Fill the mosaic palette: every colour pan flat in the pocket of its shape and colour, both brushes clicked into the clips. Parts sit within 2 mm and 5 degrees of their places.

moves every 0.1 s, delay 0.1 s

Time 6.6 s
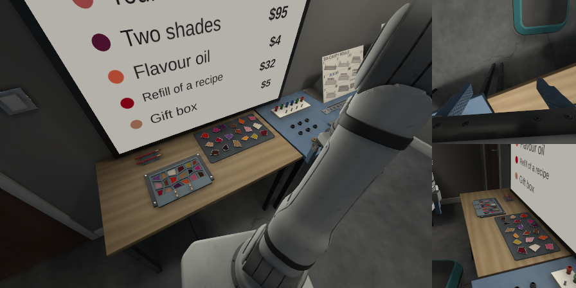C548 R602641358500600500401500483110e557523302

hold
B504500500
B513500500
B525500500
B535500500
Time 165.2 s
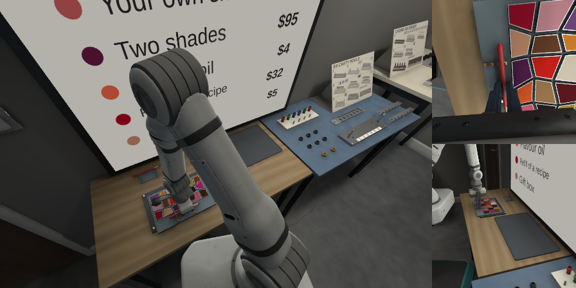C548 R470690330500600500453500588008e484540318

hold
hold
R500499499500500500510
R500499499500500500506
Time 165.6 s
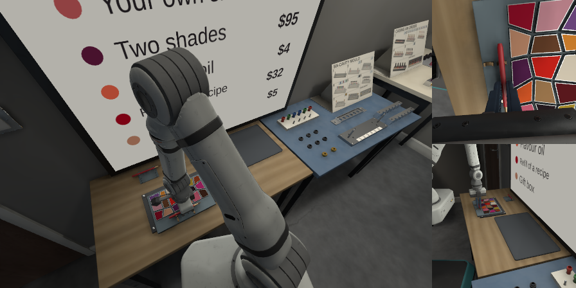C548 R470690330500600500453500588008e484540318

hold
hold
R500498500
R500492501
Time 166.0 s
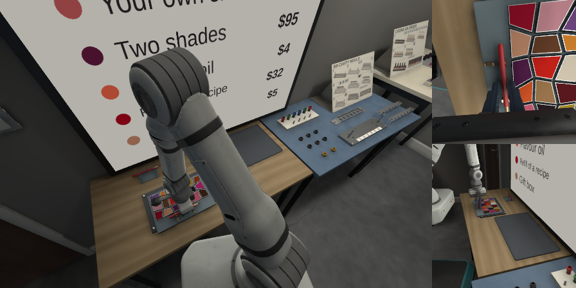C548 R470690330500600500453500588014e484540317

R498485502
R491480508501500500500
R481480517503500501500
R468486530504500502500
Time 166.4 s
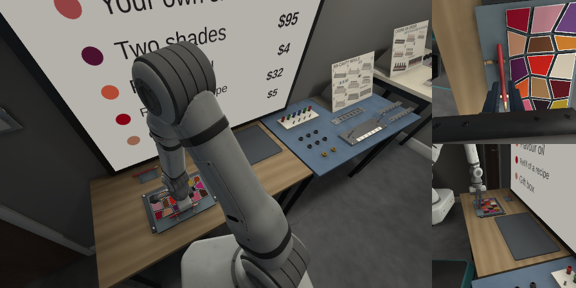C548 R468685331500600500453500588014e487536314

R458493540505500503500
R451498546506500503500
R450499547506500503500
R450499546506500503500
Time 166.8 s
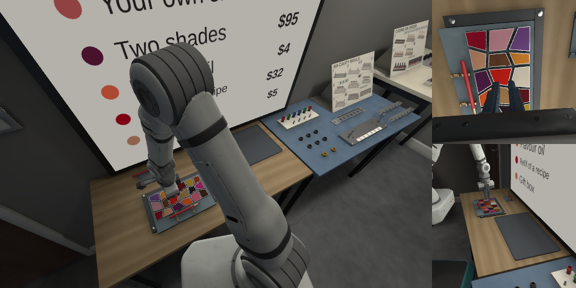C548 R453681345497600507453492588014e485538315

R450500547506500504500
R450500546506499504500
R451500545506499504500
R455503542507500503500
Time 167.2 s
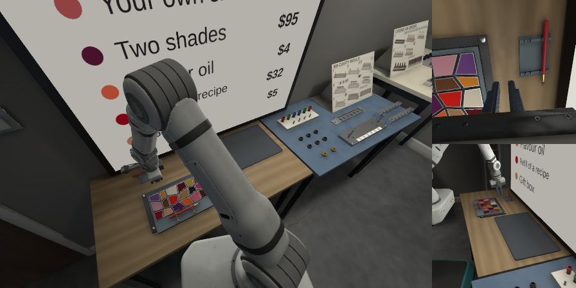C548 R431681366492598515453483587014e476549322

R462507536507500503500
R474513524505500503500
R487516512504500503500
R495512504
